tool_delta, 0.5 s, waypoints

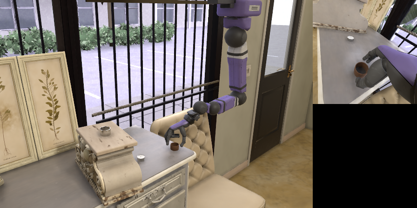R 98 674 1326, -11 92 -37, -99 -9 8, 59, tips 15 11 122, 24 85 123, 6 85 123, -9 31 79, -18 32 70. Base. Camera 703, 0 32 95, 100 0 0

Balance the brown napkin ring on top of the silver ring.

R501499507499500499499t500501500i500498500m500496500r500500499l500500501 B500500500
